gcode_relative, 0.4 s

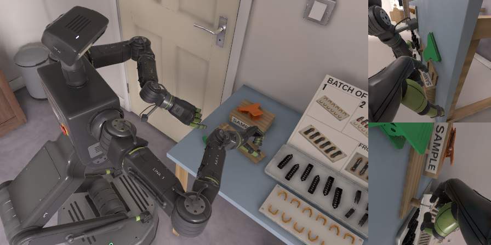R 500 -433 48, 53 -68 -51, 78 62 0, 12, tips 17 28 107, 17 66 108, 7 44 74, -10 41 66, -21 39 59. L 387 -178 51, 77 2 -64, -3 100 0, 59, tips 15 4 124, 15 -97 125, 7 -44 74, -10 -40 66, -22 -39 60. Base. Camera -155 -774 892, 43 53 -73, 81 -59 5

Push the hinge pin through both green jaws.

T1 G91 G1 X0.2 Y-0.6 Z-7.7 A0.0 B0.0 C0.0 S11.4
T2 G91 G1 X0.0 Y0.0 Z0.0 A0.0 B0.0 C0.0 S59.3
